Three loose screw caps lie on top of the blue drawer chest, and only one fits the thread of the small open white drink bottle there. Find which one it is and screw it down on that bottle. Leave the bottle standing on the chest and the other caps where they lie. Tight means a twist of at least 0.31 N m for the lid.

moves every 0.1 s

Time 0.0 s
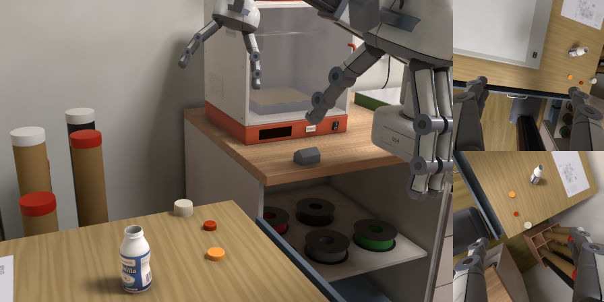C520 R497543483473591470404472501126t500425646i512574647m488574647e536498505 L534536359475597505450482585126t500575645i512426647m488426647e566488371

R501499501t500501500i500499500m500499500 L501499501t500499500i500501500m500501500
R500500499501498500500t500509500i500491500m500491500 L499501502500501501500t500491500i500509500m500509500
R499502495502495501500t500512500i500488500m500488500 L496504504501503502500t500488500i500512500m500512500
R498506489505488501500t500511500i500489500m500489500 L490511507502507504500t500489500i500511500m500511500
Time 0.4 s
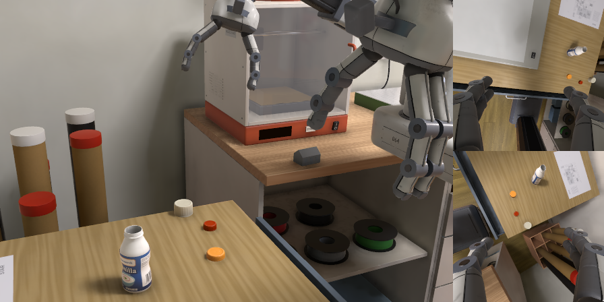C520 R497544481474592470404472496112t500435646i512564647m488564647e535498505 L533537360473596507453481586113t500566646i512436647m488436647e566489371

R496511482507480502500t500508499i500490499m500490499 L483519512503512507500t500491500i500511500m500511500
R494516476510473502500t500507500i500489500m500489500 L476527517505516510500t500493500i500511500m500511500
R494519471511468503500t500506500i500489500m500489500 L472531521506518513500t500494500i500511500m500511500
R496521469512466503500t500506500i500488500m500488500 L471532524506518515500t500494500i500511500m500511500
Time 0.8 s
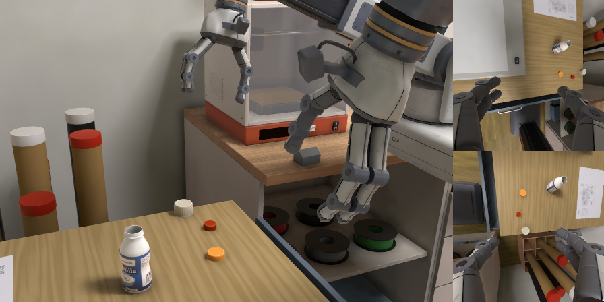C520 R494551471482595475415472456091t500443646i512551647m488551647e528501495 L522548368463591521477469592092t500557646i512448647m488448647e564500370

R497522469511465503500t500507500i500489500m500489500 L471531527505518517500t500494500i500504500m500504500
R498523469510464502500t500508500i500489500m500489500 L472530528505517518500t500493500i500504500m500504500
R498524469510464502500t500508500i500488500m500488500 L472529529505517519500t500492500i500504500m500504500
R500525469509464502500t500508500i500488500m500488500 L473528529505515521500t500499500i500503500m500503500
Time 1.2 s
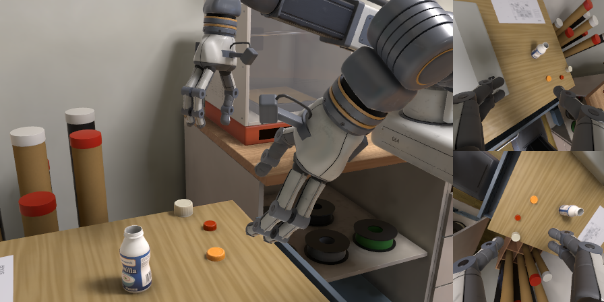C520 R493561459490598483448480417069t500452646i512538647m488538647e522508481 L510561380449577538509460591078t500549646i512454647m488454647e561517372

R501525470509463502500t500509500i500490500m500490500 L474527528505513522500t500488499i500513499m500513499
R502526471508463501500t500509500i500495500m500495500 L476526528504511522500t500498500i500502500m500502500
R503527472508463501500t500510500i500497500m500497500 L476525527503509523500t500497500
R504528473507463501500 L477524526502507524500
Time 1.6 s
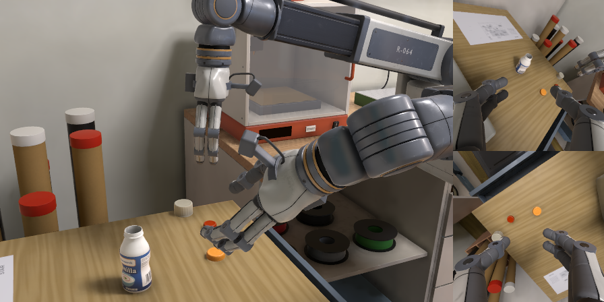C520 R494573447496600491498491400052t500462646i512531647m488531647e517516466 L499572392435556551535462586070t500545646i512458647m488458647e560536375

R505529474506463501500t500508498i500491498m500491498 L477525523501505525500
R505531476506463500500t500504500i500499500m500499500 L478527521498502525500
R505532479505463499500t500508499i500494499m500494499 L478530519496499525500
R505531483504467499500t500502501i500503501m500503501 L478534517494496523500
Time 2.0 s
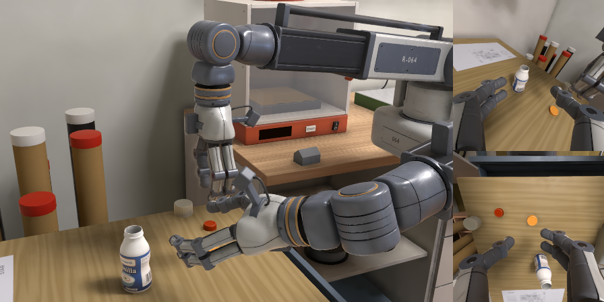C520 R495586437500600498548498412040t500470645i512527646m488527646e516526454 L490583400421532552547478585071t500545646i512457647m488457647e559557381

R505529488503472500500 L476538514491495520500
R504524493502480500500 L478536513490496516500
R503516497501489500500t500499500i500502500m500502500 L480529512491497511500
R502508500500495500500 L485519510493498506500
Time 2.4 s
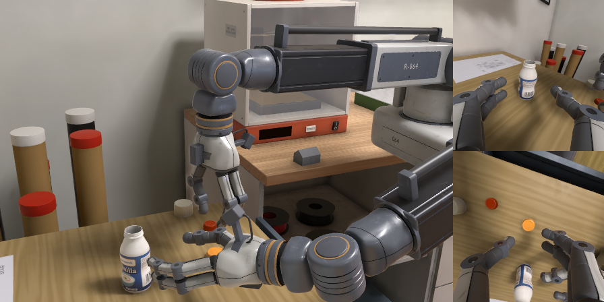C520 R496595434500600501567500426043t500469646i512529647m488529647e516535449 L480597405413520545545497589071t500545646i512457647m488457647e556576389

L489510508
L495504504
L498501502499500500500
hold
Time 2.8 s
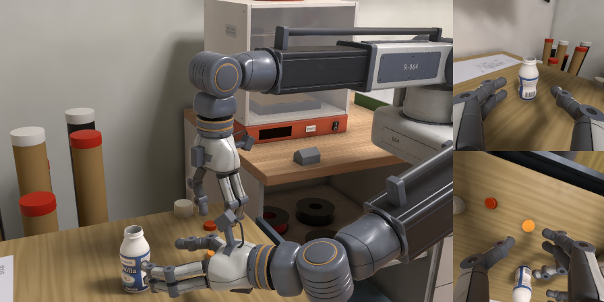C520 R496596435500600500568500427044t500469646i512530647m488530647e516536449 L478599407412521544545500589071t500545646i512457647m488457647e553579391

L501498501
hold
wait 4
R501498501 L502497501
hold
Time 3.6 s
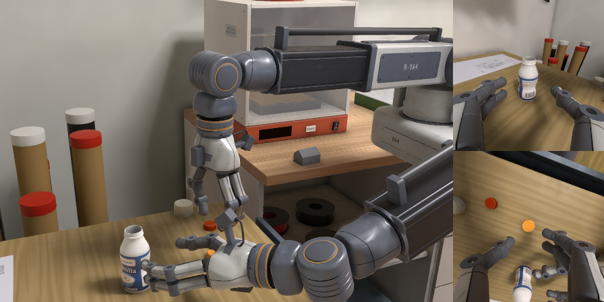C520 R496596435500600500568500427044t500469646i512530647m488530647e516536449 L478599407412521544545500589071t500545646i512457647m488457647e553579391

hold
R501498500
hold
R501499500 L500498501t500496500i500505500m500505500
R501503501 L496499502
R501508501 L491501505
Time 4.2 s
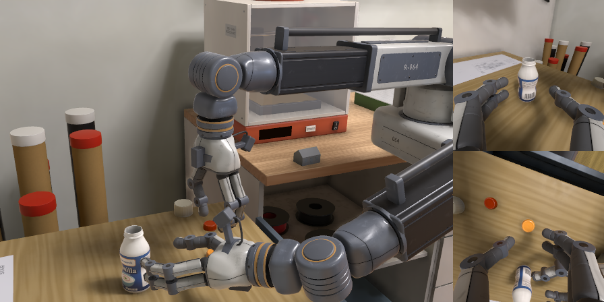C520 R496597435500600500568500427044t500469646i512530647m488530647e516536449 L477599407413521544545500589065t500542646i512460647m488460647e553578391

R501517502 L485503508t500496500i500505500m500505500
R500523502 L480504511t500495500i500505500m500505500
R500527502 L478504512i500505500m500505500
R500526501 L480504510t500495500i500505500m500505500
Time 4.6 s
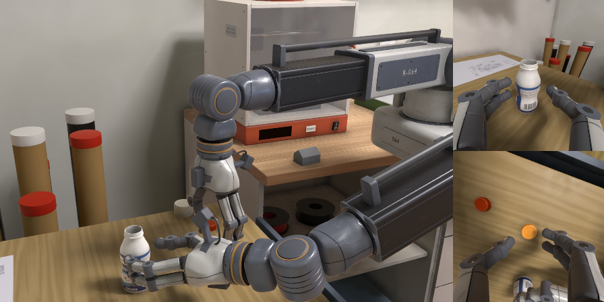C520 R496607435500600500568500427044t500469646i512530647m488530647e516543449 L469601411413521544545500589055t500537646i512465647m488465647e546580394

R501522500 L486502508t500495500i500505500m500505500
R501516500 L492500505t500494500i500505500m500505500
R501510501 L497499502t500494500i500506500m500506500
R501505501 Lt500494500i500506500m500506500
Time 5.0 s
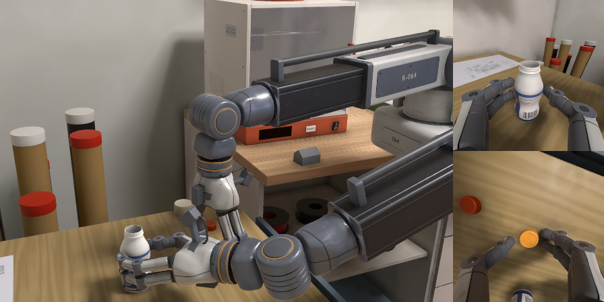C520 R496613435500600500568500427044t500469646i512530647m488530647e516550449 L466602413412521544545500589043t500531646i512471647m488471647e542581396

Lt500494500i500506500m500506500
Lt500498500i500501500m500506500
Lt500498499i500502499m500501499
Lt500488496i500510497m500508497
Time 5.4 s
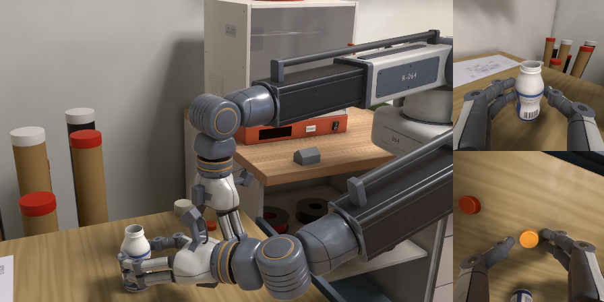C520 R496613435500600500568500427044t500469646i512530646m488530646e516550449 L466602413412521544545500589040t500530646i512472647m488474647e542581396

Ri500501500m500501500 Lt500478492i500517495m500514495
Lt500473490i500521494m500519494
Rt500505500i500495500m500495500 Lt500476492i500519495m500517495
Rt500512500i500488500m500489500 Lt500480494i500517496m500515496
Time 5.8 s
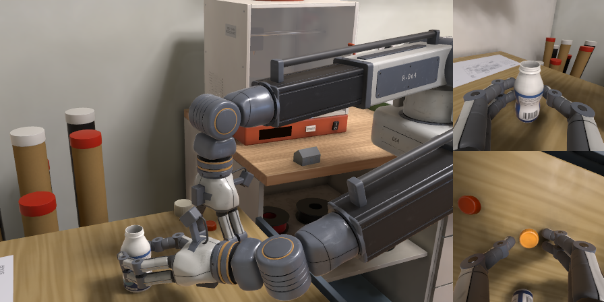C520 R496613435500600500568500427040t500471646i512528646m488528646e516550449 L466602413413521544545500589036t500527645i512473647m488475646e542581396

Rt500512500m500488500 Lt500483494i500514496m500513496
Rt500508500i500493500m500492500 Lt500485496m500512497
R501500500t500504498i500498499m500498499 Lt500486496i500513496m500511497
Rt500508497i500495498m500497498 Lt500487497i500512497
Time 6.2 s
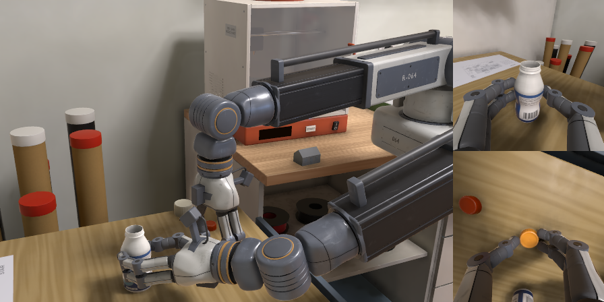C520 R496613435500600500568500427027t500477646i512522646m488521646e516550449 L466602413412521544545500589037t500528645i512473647m488475646e542581396

Rt500511496i500493498m500495498 Lm500510497
Ri500493498 Lt500487497i500511498m500509498
R501499500i500492498m500493499
R501496500500498500500t500510497m500493498 Lt500487496
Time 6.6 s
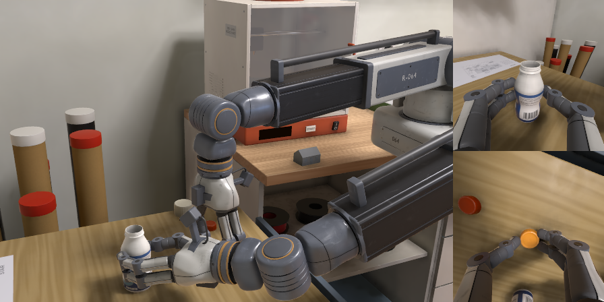C520 R496613435500600500568500427026t500479645i512522646m488521646e516550449 L466602413412521544545500589037t500528646i512472647m488475646e542581396

R501491500500495500500 L501498501
R501479500500488500500 L501495501t500488497
R500466500500480500500 L504492503i500511497m500509498
R498454498500472500500 L515489510
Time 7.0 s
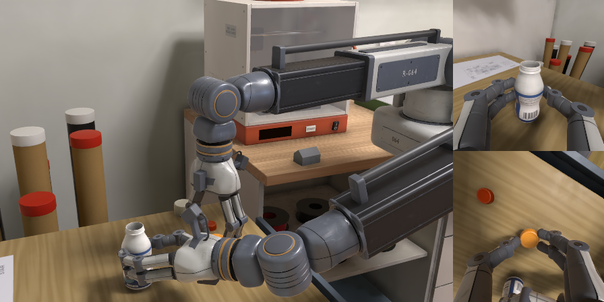C520 R496604435500600500582500442025t500479645i512522646m488521646e516544449 L467600414412521544545500589037t500528646i512472647m488474647e542580396

R496447496500467500500 L526489518
R493445492500465500500 L535493524
R490447488500465500500 L537499525
R484453482500466500500 L531505521
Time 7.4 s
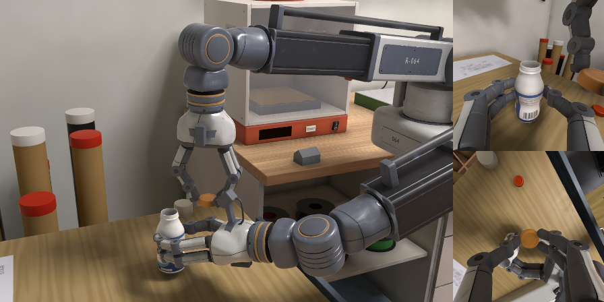C520 R492582431500600500599500488025t500479645i512522646m488521646e513526446 L480599422412521544545500590037t500528646i512473647m488475646e555578404

R481463479500468500500 L523508515
R482482480500475500500 L512508509
R486498485500483500500 L505506504
R492505492500491500500
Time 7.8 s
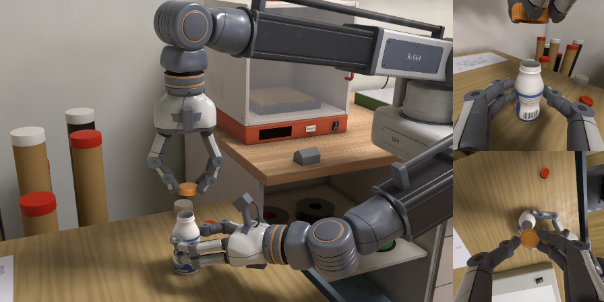C520 R485577424500600500598500519025t500479645i512522646m488521646e505519439 L485602425412520544545500589037t500528646i512473647m488475646e560580407

R497504497500495500500
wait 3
Lt500486496i500512497m500510497
Lt500478492i500518494m500516495
Lt500475490i500521493m500519494
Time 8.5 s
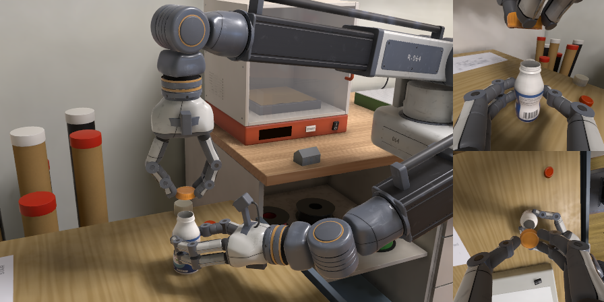C520 R484578423500600500598499522025t500479645i512522646m488521646e504520438 L485602425412520544545500589037t500528645i512473647m488475646e560580407

Lt500475490
hold
Lm500519494
hold
R500500502
R500502503
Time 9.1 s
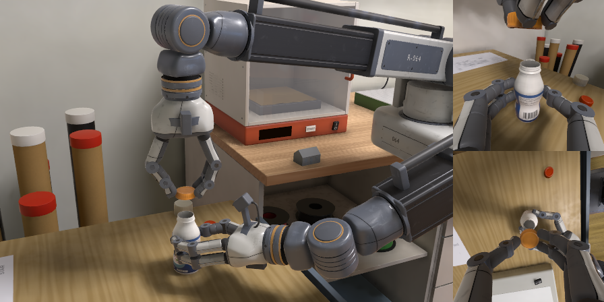C520 R484578423500600500598500522025t500479645i512522646m488521646e504520438 L485602425412521544545500589036t500527645i512473647m488475646e560580407

R500506505
R500510506
R500512505
R501512503
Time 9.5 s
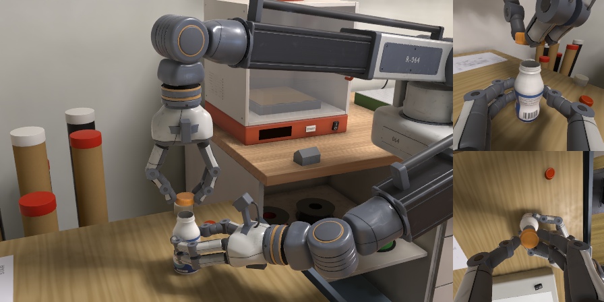C520 R484582425500600500598499522025t500479645i512522646m488521646e504524439 L485602425412521544545500589036t500527645i512473647m488475646e560580407

R501512502
R501511501
R500509501
R501507500
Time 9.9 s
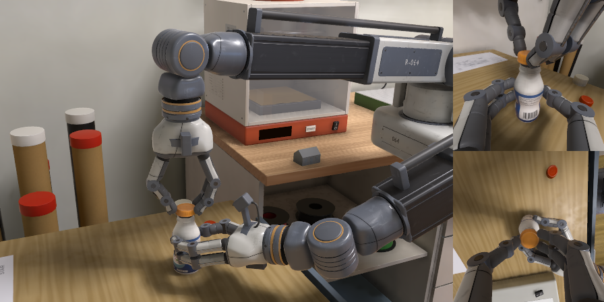C520 R484587426500600500598499522025t500479645i512522646m488521646e504528440 L485602425412521544545500589036t500527645i512473647m488475646e560580407

R501505500
R501503500
hold
hold
R501500501500505500500t500518493i500485495m500487496
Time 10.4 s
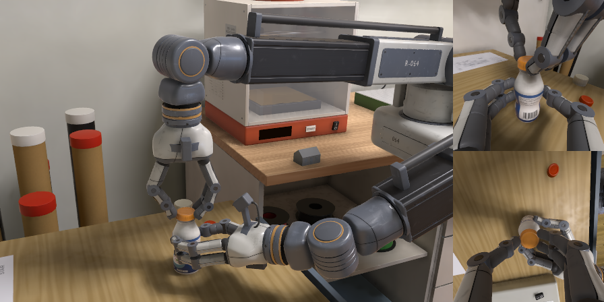C520 R484588426500600500598500522025t500479645i512522646m488521646e504529440 L485602425412521544545500589036t500527645i512473647m488475646e560580407

R501500501500512500500t500528486i500477491m500479492
R501500501500523501500t500531483i500474489m500476490
R501500501500534501500
R501500501499544500500t500531484
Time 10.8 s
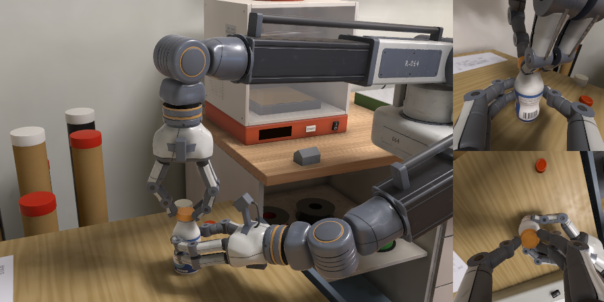C520 R484589426500600500600500493023t500480644i512521646m488520646e504529440 L485602425413521544545500589036t500527645i512473647m488475646e560580407

R500500501499550500500i500474489
R500500501500553500500t500530485m500476490
R501500501500553500500
R502500501500553500500
